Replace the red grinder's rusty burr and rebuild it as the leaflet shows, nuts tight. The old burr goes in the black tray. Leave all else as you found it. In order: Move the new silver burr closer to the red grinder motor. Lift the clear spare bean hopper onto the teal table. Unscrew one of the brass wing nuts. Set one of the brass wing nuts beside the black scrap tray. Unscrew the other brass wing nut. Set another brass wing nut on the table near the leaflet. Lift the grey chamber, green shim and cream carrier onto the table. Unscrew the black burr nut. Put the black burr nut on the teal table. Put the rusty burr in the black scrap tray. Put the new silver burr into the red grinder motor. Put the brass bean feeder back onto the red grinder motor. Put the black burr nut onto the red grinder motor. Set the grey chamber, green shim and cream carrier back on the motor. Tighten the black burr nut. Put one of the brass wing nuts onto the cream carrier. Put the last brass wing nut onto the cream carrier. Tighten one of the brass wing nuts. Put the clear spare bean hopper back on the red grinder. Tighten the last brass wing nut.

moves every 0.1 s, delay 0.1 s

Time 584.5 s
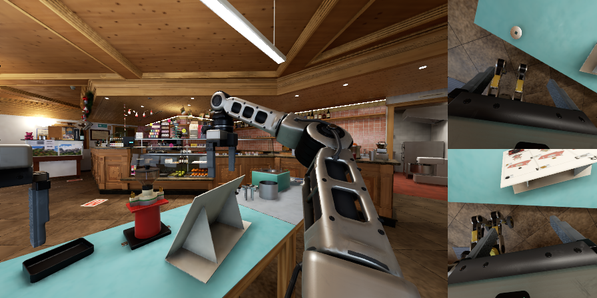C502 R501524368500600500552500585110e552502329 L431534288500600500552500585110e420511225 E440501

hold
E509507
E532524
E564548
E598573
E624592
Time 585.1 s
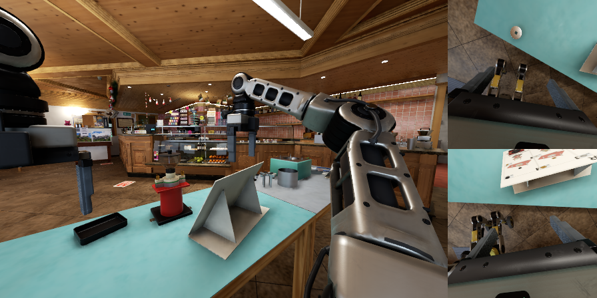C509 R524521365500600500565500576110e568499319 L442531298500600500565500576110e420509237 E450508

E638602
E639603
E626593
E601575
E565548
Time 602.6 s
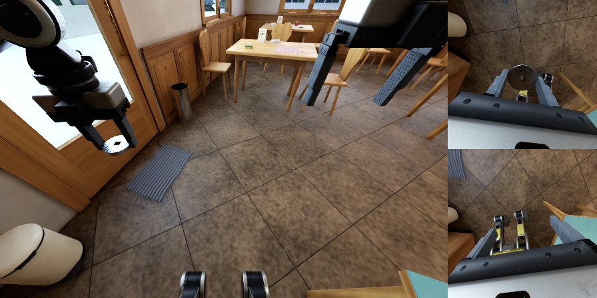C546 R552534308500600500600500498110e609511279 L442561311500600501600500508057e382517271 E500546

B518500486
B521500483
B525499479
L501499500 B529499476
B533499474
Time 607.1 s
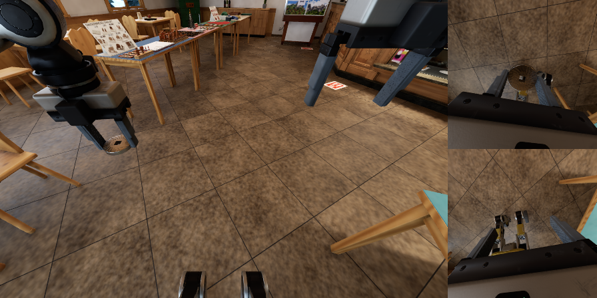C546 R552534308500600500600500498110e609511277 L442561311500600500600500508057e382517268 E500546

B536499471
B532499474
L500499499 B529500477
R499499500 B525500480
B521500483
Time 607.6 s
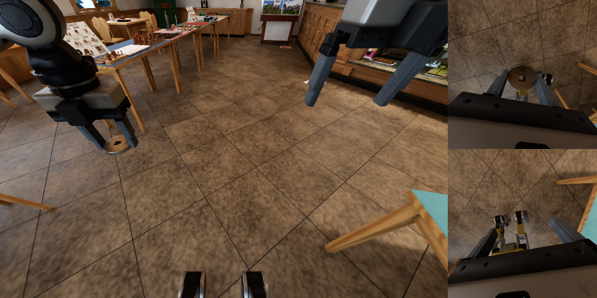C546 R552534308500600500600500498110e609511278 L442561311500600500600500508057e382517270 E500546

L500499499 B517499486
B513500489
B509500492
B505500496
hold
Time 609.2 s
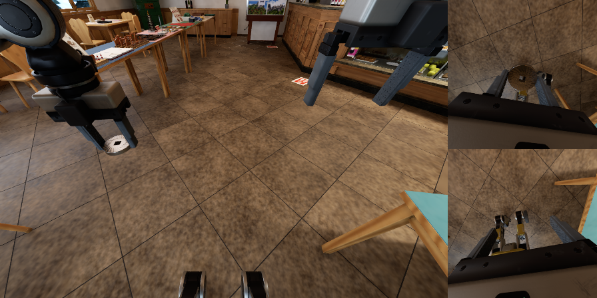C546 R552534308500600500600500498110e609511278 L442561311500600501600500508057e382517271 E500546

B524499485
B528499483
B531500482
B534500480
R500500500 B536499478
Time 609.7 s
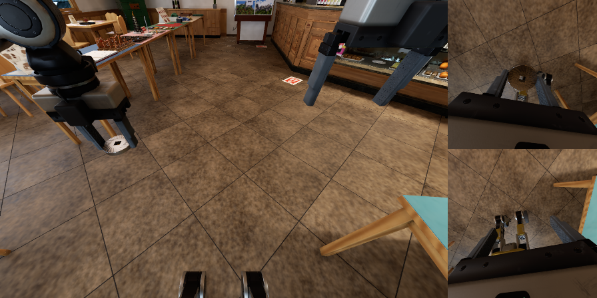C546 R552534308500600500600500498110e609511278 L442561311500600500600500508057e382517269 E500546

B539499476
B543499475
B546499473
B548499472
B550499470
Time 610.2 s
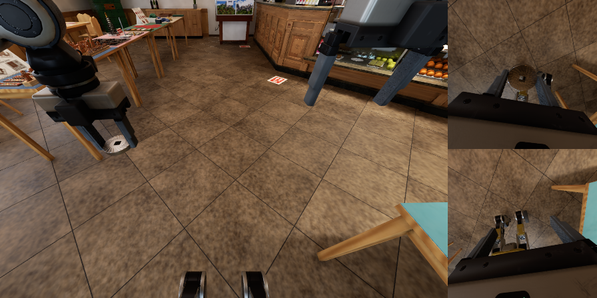C546 R552534308500600500600500498110e609511277 L442561311500600500600500508057e382517268 E500546

B553498468
B556498467
L501500501 B558498466
B560498464
B562498463
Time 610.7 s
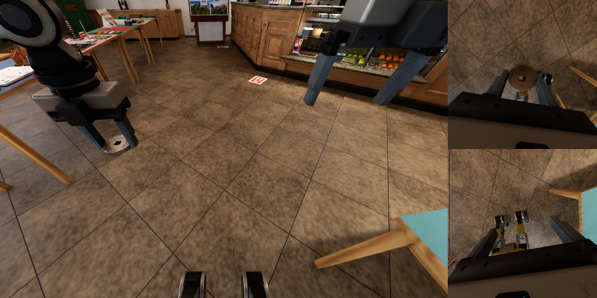C546 R552534308500600500600500498110e609511277 L442561311500600500600500508057e382517267 E500546

B564498462
B565498461
B567497460
B569497459
B571497458
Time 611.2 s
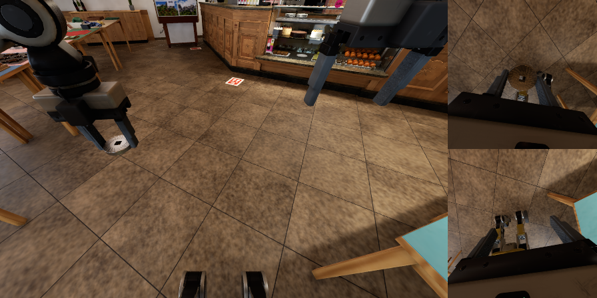C546 R552534308500600500600500498110e608511277 L442561311500600500600500508057e382517267 E500546

B572497457
B572497457
L501499500 B573497456
B574497455
B575497455
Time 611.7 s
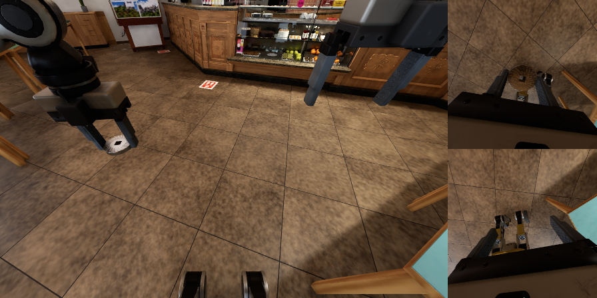C546 R552534308500600500600500498110e608511276 L442561311500600500600500508057e381517266 E500546

B576497455
B576497455
B576497455
B576497455
B576497454
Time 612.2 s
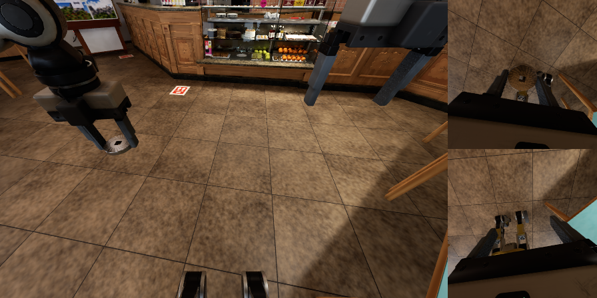C546 R552534308500600500600500498110e608511276 L442561311500600500600500508057e382517266 E500546

B576497454
B576497455
B575497456
B574497456
B573497456
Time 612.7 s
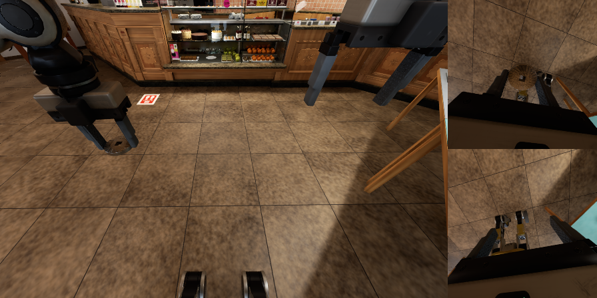C546 R552534308500600500600500498110e608511276 L442561311500600500600500508057e382517266 E500546

B572497457
B571497458
B570497458
B568498459
B567498460
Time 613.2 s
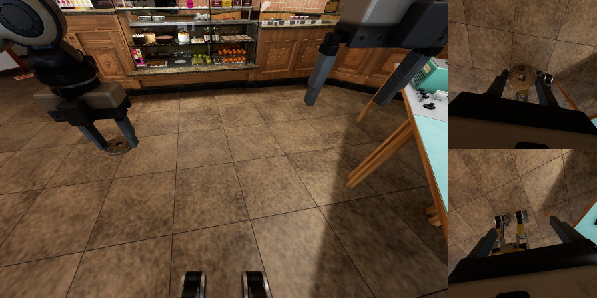C546 R552534308500600500600500498110e608511276 L442561311500600500600500508057e382517267 E500546

B565498461
B563498462
B561498464
B560498465
B557498466
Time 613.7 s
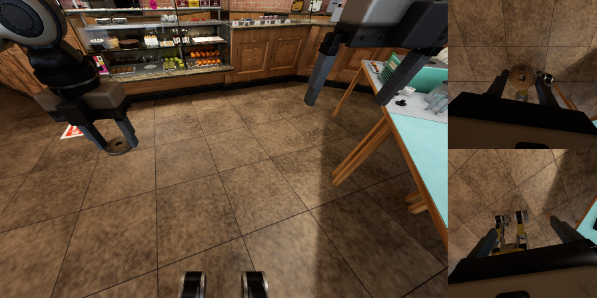C546 R552534308500600500600500498110e609511277 L442561311500600500600500508057e382517267 E500546

B555498467
L500499499 B552498469
B550499470
B547499472
B545499474
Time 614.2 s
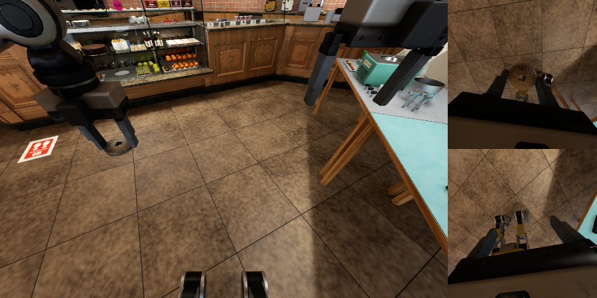C546 R552534308500600500600500498110e609511277 L442561311500600500600500508057e382517268 E500546

B542499475
B539499477
B535499479
B532500480
B529500482
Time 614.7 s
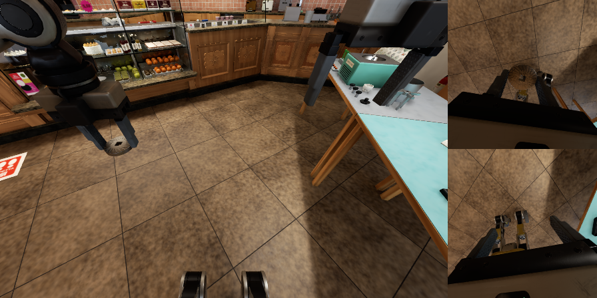C546 R552534308500600500600500498110e609511278 L442561311500600500600500508057e382517269 E500546

L499499499 B527500484
B524500486
B520500488
B516499491
B513499492
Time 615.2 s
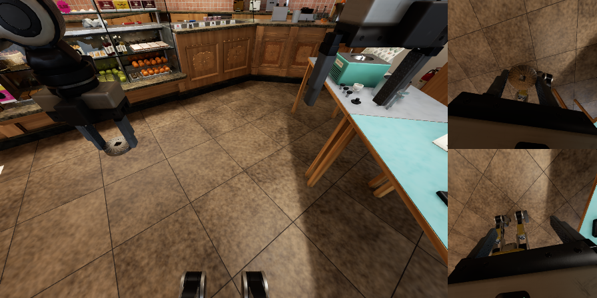C546 R552534308500600500600500498110e609511278 L442561311500600500600500508057e382517270 E500546

B510500494
B507501496
hold
hold
hold
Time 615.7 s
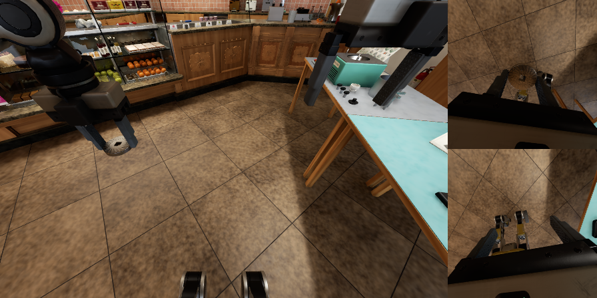C546 R552534308500600500600500498110e609511278 L442561311500600500600500508057e382517272 E500546

hold
hold
hold
B503500496
B506500490
B510500484
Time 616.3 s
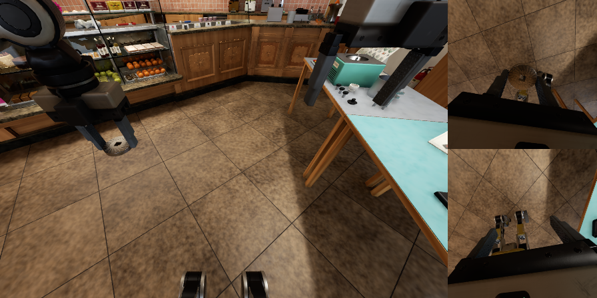C546 R552534308500600500600500498110e609511279 L442561311500600501600500508057e382517271 E500546

B515500478
B519499472
L501500501 B522499466
R501500500 B525499460
B529499455
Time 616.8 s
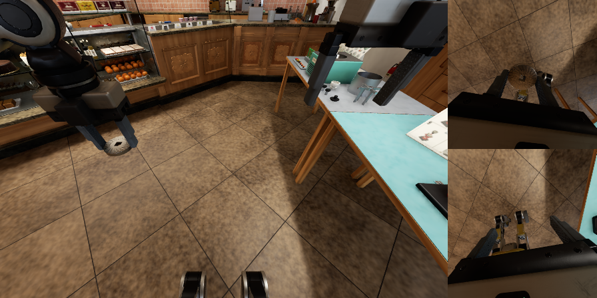C546 R552534308500600500600500498110e608511279 L442561311500600500600500508057e381517269 E500546

B533499450
B536498445
R501501500 B538498441
B541498437
B544497432
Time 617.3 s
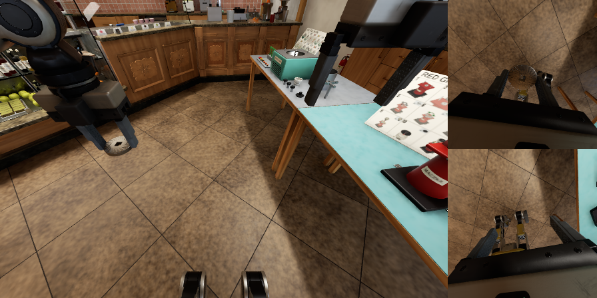C546 R552534308500600500600500498110e608511279 L442561311500600500600500508057e381517267 E500546

B546497429
L501499501 B548497426
B550496423
B552496420
R501500500 B553496418
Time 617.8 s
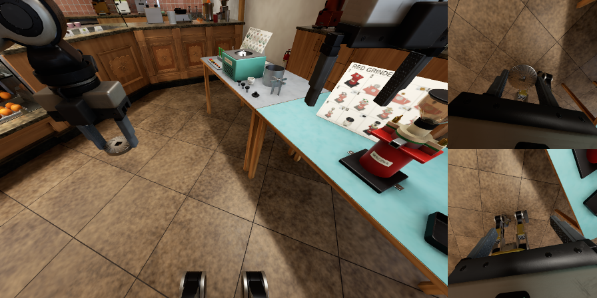C546 R552534308500600500600500498110e608511279 L442561311500600500600500508057e381517266 E500546

B553496417
B554496416
R501500500 L501499500 B555496415
B555496415
B555495416
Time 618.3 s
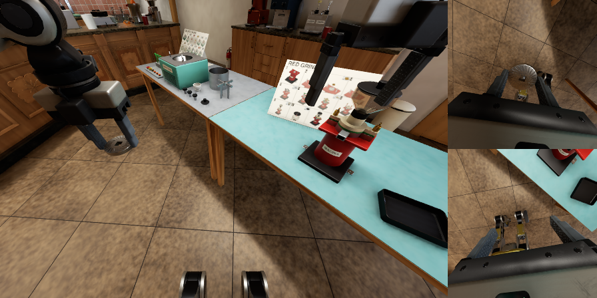C546 R553534308500600500600500498110e608511279 L443561311500600500600500508057e381517265 E500546

B554495417
B553496417
B552496418
B551497421
B550497424
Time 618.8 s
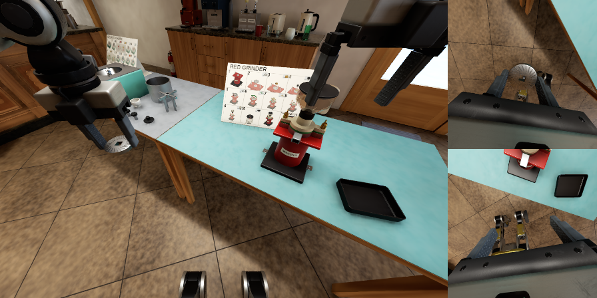C546 R553534308500600500600500498110e608511279 L443561311500600500600500508057e381517266 E500546

B548497426
B546497429
B543497433
B540497438
B537498442
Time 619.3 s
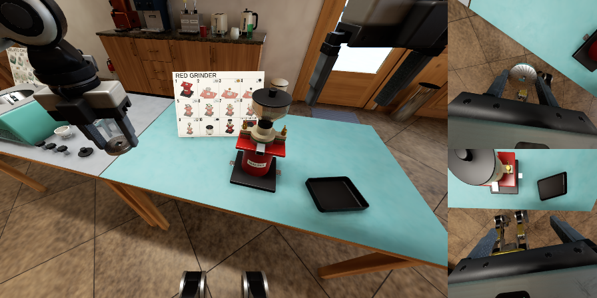C546 R552534308500600500600500498110e608511279 L443561311500600500600500508057e381517267 E500546

B535499446
B532499451
L500500499 B528499456
B525499462
L499499499 B521499468
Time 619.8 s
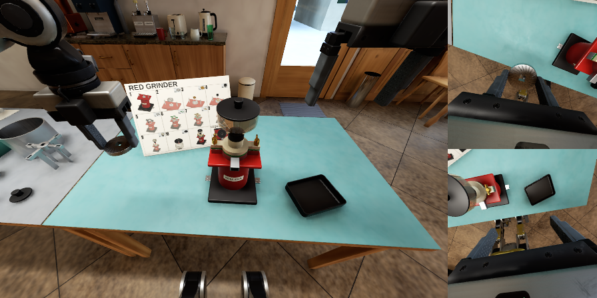C546 R552534308500600500600500498110e609511278 L443561311500600500600500508057e382517269 E500546

R499500500 B517499473
B513500479
B510500485
R499500500 B506500491
hold
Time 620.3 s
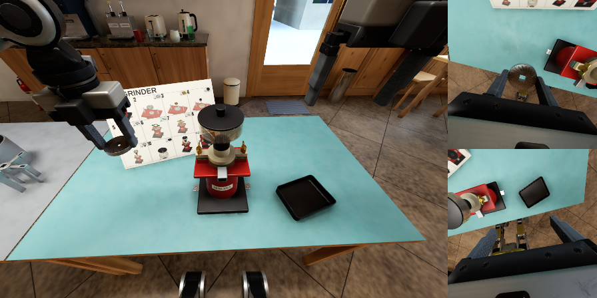C546 R552534308500600500600500498110e609511278 L442561311500600500600500508057e382517271 E500546

L500499499
hold
hold
hold
hold
L501510497
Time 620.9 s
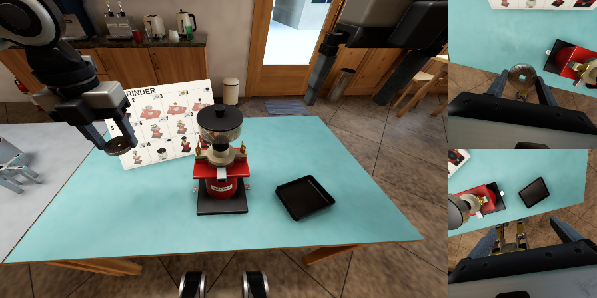C546 R552534308500600500600500498110e609511279 L442561311500600500600500508057e382517272 E500546

L503523493500499500500
L505536490
L506543488500499500500
L506546487
L506547487500498500500
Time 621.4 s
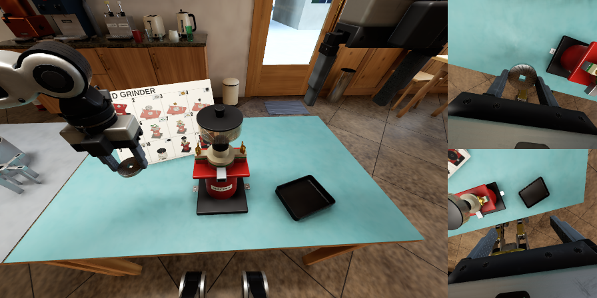C546 R552534308500600500600500498110e609511279 L444578306500600500600500510057e381522272 E500546

L507547487e501514504
L507547487500499499500e503514505
L506547488500499499500e502516505
L505547489500498500500
L504548491
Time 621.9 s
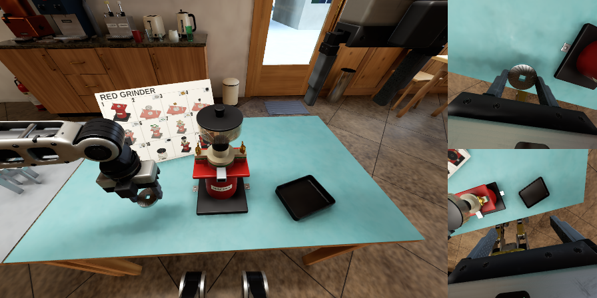C546 R552534308500600500600500498110e609511279 L448604299500600500599500513057e382531274 E500546

L503547494
L501541496
L500532498
L500521499
L500512500
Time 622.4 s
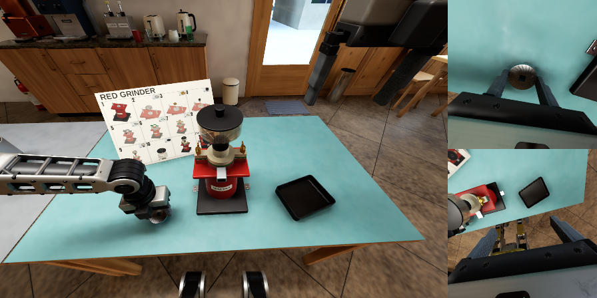C546 R552534308500600500600500498110e609511279 L449626297500600500599500513057e385542278 E500546

Le502498503
L500503500
hold
hold
L500500500
hold
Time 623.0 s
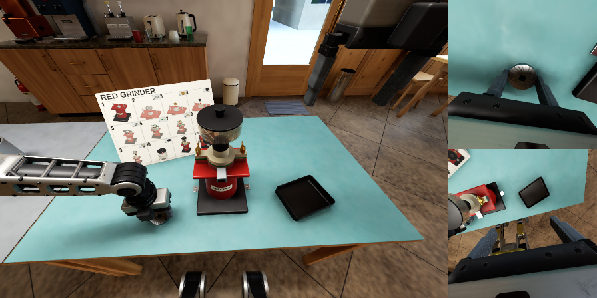C546 R552534308500600500600500498110e609511279 L449628297500600500599500514057e386542279 E500546

hold
hold
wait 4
L500500500500500500515
L500500500500500500507
hold
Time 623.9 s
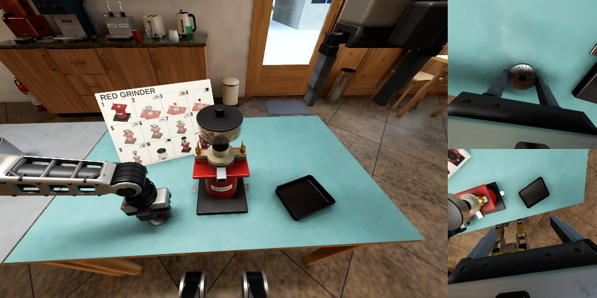C546 R552534308500600500600500498110e609511279 L449628297500600500599500514062e386542279 E500546

hold
hold
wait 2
L500488501500501500540
L501474502501502500540
L502460504502504500540
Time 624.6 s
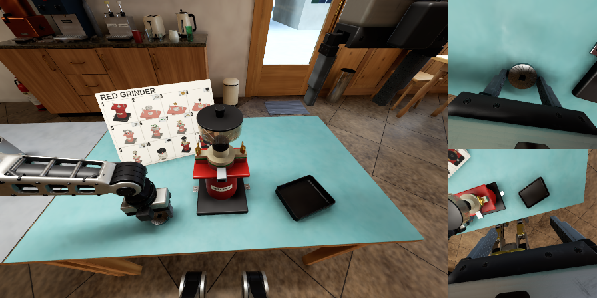C546 R552534308500600500600500498110e609511278 L449626297500600500599500513066e385541278 E500546

L502451507504507500513
L503447509505509501500
L503446508504509501500e497474496
L505445508504509500500
L506446509505510500500
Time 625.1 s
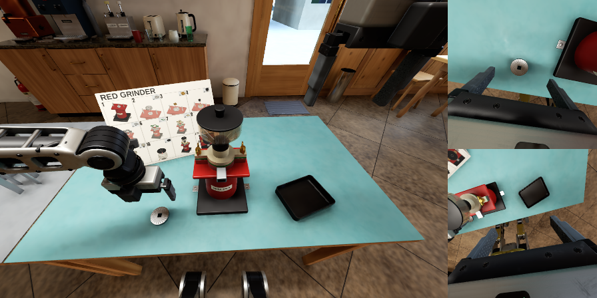C546 R552534308500600500600500498110e609511279 L450600301500600507600500500110e382531275 E500546

L510448508505510500500
L516448508505510499500
L522451508507509499500e512475510
L527454508510508499500e516475513
L533458507513508498500e518475514
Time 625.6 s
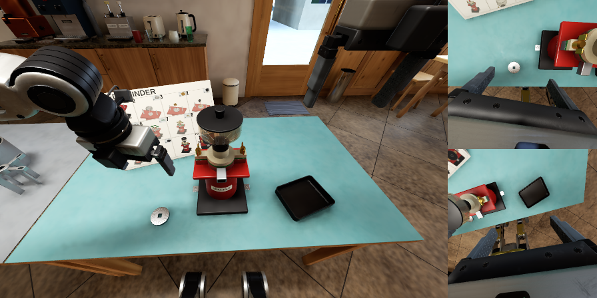C546 R552535308500600500600500498110e610512279 L457571305504598518598499482110e385518277 E500546

L538462506515507496500e521474514
L543465505516507495500
L546468505516507495500
L548473507516507495500
L546478508515507495500
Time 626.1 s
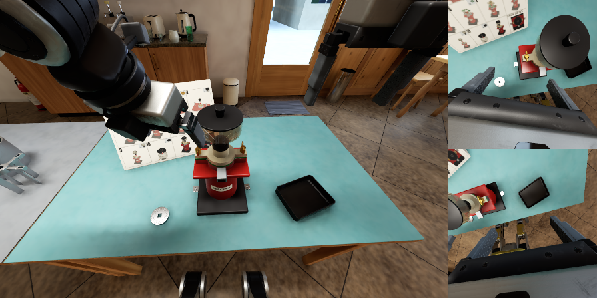C546 R552534308500600500600500498110e609511279 L478550308514589543595500469110e398504285 E500546

L535491511513506495500
L522503514511505495500
L510506509506503497500
L503503503
hold
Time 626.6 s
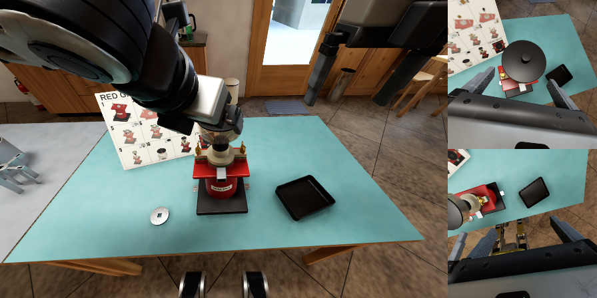C546 R552534308500600500600500498110e609511278 L495546313526577559592500460110e409501292 E500546

hold
L501507505
L504514511e503506505
L506518514e504508507
L506518514e505510508
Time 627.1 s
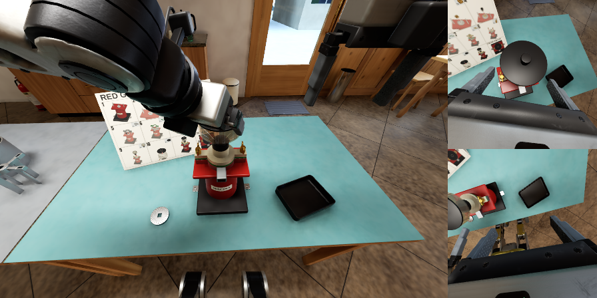C546 R552534308500600500600500498110e609511279 L496549315526577559591500459110e410503293 E500546

L505518514e505511508
L505518514e505510507
L505517513
L505514511
L503508506
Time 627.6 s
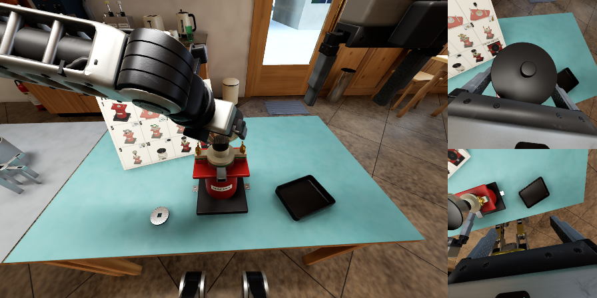C546 R552534308500600500600500498110e609511279 L499559323526577559591500460110e413508297 E500546

L501502502
hold
hold
L500500500500500499460
L500500500500500499460
L500500500500500500460
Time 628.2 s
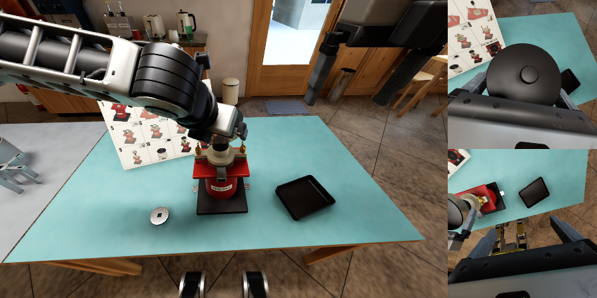C546 R552534308500600500600500498110e609511279 L500561324526576559591500460103e414510298 E500546

L500500500500500500490
L500500499500500500490
L500500499500500500490
hold
L500500500
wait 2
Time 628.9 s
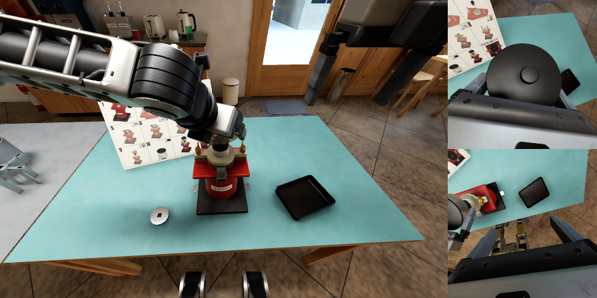C546 R552534308500600500600500498110e609511279 L500561324526576559591500460103e414510298 E500546

hold
R494509503500500500460e498498501 L500490500
R486519506500499500460e496496503 L497482501
R479527509500499500460e492493506 L483481504
R475533512500499500460e488497511 L468486508
R472537514500498500460 L455492512
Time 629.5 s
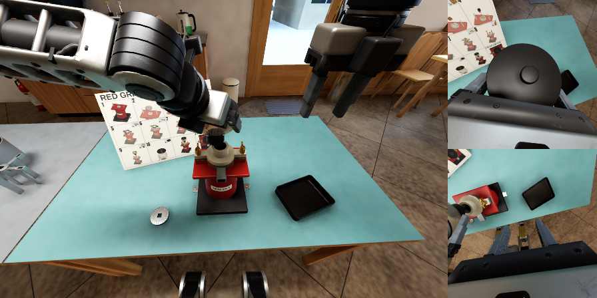C546 R545543311500600499600500499038e607510280 L495555325526577559591500460103e410508295 E500546

R472538514500498500470 L449497514
R472538513501499501500 L447500514
R472538513501499501500 L446501513e461515461
R473537513 L447505513e467516461
R474535513500499500500 L450511512e473518464
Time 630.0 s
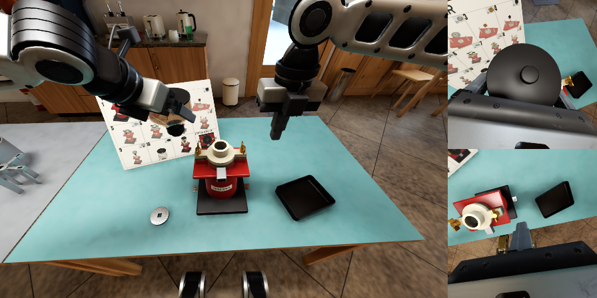C546 R530564319500600500600500502000e598515291 L467554333527576559591499459103e387515278 E500546

R480528510 L461527510
R486519506501499501500 L473541507
R494510503 L487550503
L496553501
R500499500500500500500 L500554500
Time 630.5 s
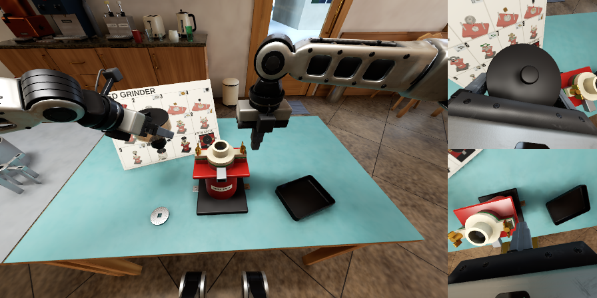C546 R523575323500600500600500503000e590521297 L452574337526577559591500459103e377526265 E500546

L500555499e503515507
L501555499
R500500500 L501553499
L500548499
L500540500
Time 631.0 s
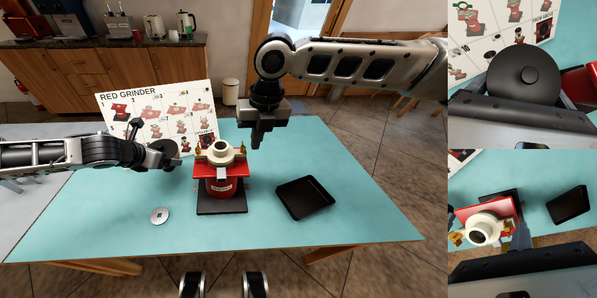C546 R523575323500600500600500503000e590521297 L452604337526577559591500459103e379536269 E500546

L500527500
L500515500
L500506500
hold
hold
